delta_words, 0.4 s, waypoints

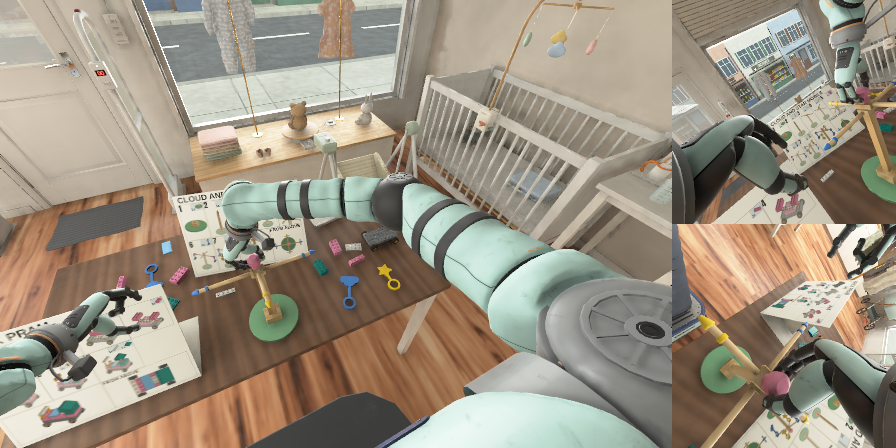R -203 541 395, 28 91 30, -87 37 -32, 26, tips 12 16 104, 20 54 106, 5 56 105. L -389 498 241, 24 90 36, 20 32 -93, 28, tips 12 -11 105, 13 -67 105, 5 -37 62. Base. Head -25 46. Camera 859, 0 72 69, 100 0 0

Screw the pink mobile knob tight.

R left 1 up 1 away 2 cw 52 close 14t502512498i499493498m500495498 L right 0 open 1t500500500i500500500m500500499 B500500500
